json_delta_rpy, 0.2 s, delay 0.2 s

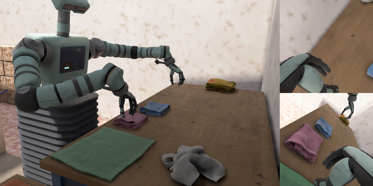R 501 -132 896, 0 0 -100, 26 97 0, 32, tips 13 17 105, 18 62 105, 4 62 105. L 563 357 942, 0 0 -100, -98 18 0, 32, tips 12 -17 105, 18 -61 106, 4 -62 105. Base. Camera 924 -918 1214, -41 88 -25, 90 43 1

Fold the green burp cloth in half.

{"right": {"position": {"x": 0.4, "y": -0.2, "z": -0.3}}, "left": {"position": {"x": 0.4, "y": -0.4, "z": -0.1}, "grip": 0.40}, "base": {"forward": 1.5, "left": -59.5, "turn_left": 0.1}}
